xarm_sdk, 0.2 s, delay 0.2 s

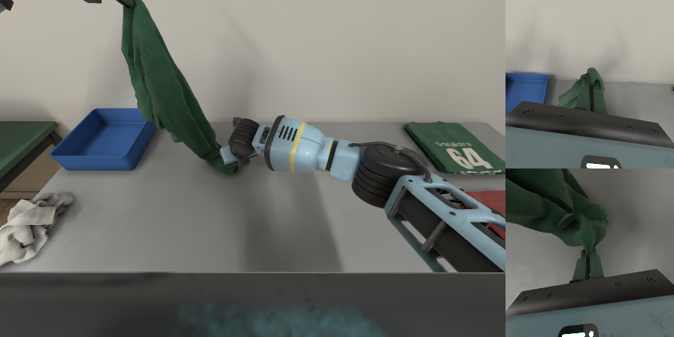R 579 59 129, 43 19 -88, 43 -90 1, 4. L 672 284 554, 83 -15 -54, -18 -98 0, 4. Base. Head 0 49. Camera 105 0 630, 66 0 -75, 0 -100 0
right.set_servo_cartesian([579.3, 59.1, 129.3, 179.4, -28.2, 25.5])
right.set_gripper_position(30)
left.set_servo_cartesian([672.4, 283.8, 554.1, -179.6, -57.0, -11.0])
left.set_gripper_position(32)
base.move(0.0, 0.0, 0.0)
head.move(0.1, 48.6)

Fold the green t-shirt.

right.set_servo_cartesian([582.4, 14.5, 199.3, 179.5, -31.7, 23.6])
right.set_gripper_position(19)
left.set_servo_cartesian([667.7, 286.6, 564.3, -179.4, -57.4, -11.6])
left.set_gripper_position(46)
base.move(-0.1, 0.1, 0.0)
